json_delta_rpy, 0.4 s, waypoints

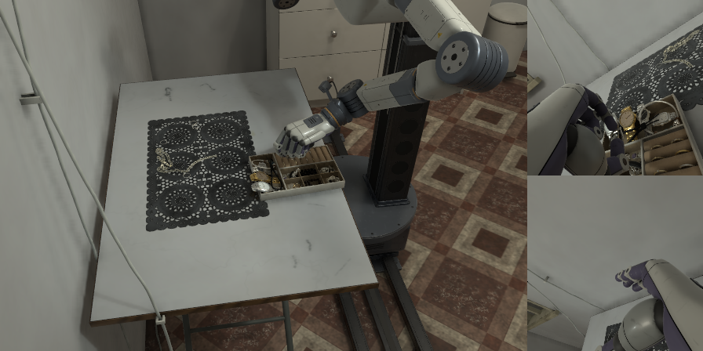R 506 -26 382, 4 99 -11, 99 -6 -13, 96, tips 15 -12 123, 21 106 124, 4 106 125, -13 107 122, -28 104 102. L 335 381 64, 39 10 -92, -87 -27 -40, 4, tips 17 -32 107, 18 -59 109, 7 -45 64, -10 -42 57, -22 -41 52. Base. Camera 499 1326 858, -8 -74 -66, -99 13 -2

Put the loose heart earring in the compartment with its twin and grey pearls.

{"right": {"position": {"x": 0.7, "y": 0.0, "z": -0.5}}, "left": {"position": {"x": -68.7, "y": 17.0, "z": -6.2}, "rotation": {"roll": -2.4, "pitch": 13.7, "yaw": -7.7}, "grip": 0.00, "thumb": {"thumb_x": 0.0, "thumb_y": -4.0, "thumb_z": -2.0}, "index": {"index_x": 0.9, "index_y": 5.6, "index_z": -2.8}, "middle": {"middle_x": 0.0, "middle_y": 0.2, "middle_z": 0.5}, "ring": {"ring_x": -0.2, "ring_y": -0.2, "ring_z": -0.2}, "little": {"little_x": 0.5, "little_y": 0.3, "little_z": 0.3}}, "base": {"forward": -0.1, "left": 0.1, "turn_left": 0.0}}
